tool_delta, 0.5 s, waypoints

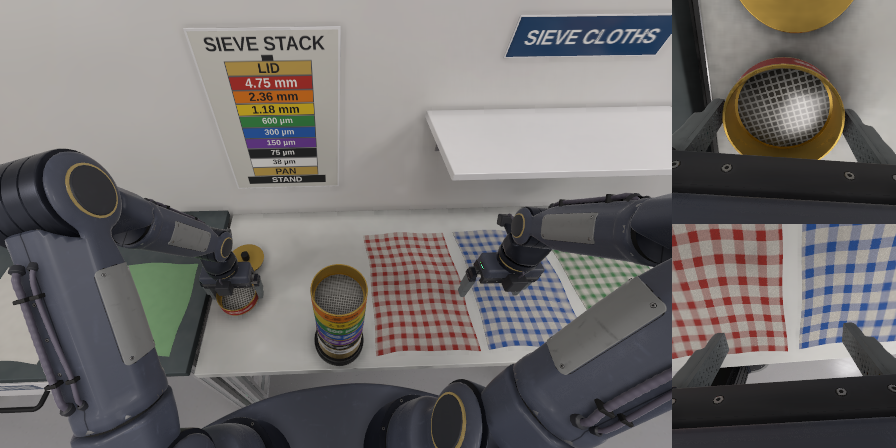R 347 618 321, 0 100 0, 100 0 3, 110. L -259 723 365, 0 100 0, 100 0 3, 110. Base. Head -6 50. Camera 751, 0 77 64, 100 0 0

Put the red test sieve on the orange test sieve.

R500500500 L500500488500500500482
